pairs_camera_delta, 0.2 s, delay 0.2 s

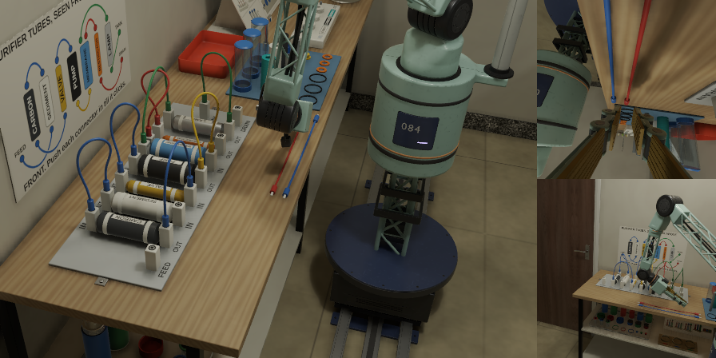R 86 -186 1952, 19 -8 98, -97 -19 17, 24. Base. Camera 1075, 5 -81 -59

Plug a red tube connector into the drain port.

position x=+0 y=+0 z=+0 | base forward=-77 left=-1 turn_left=+0.0
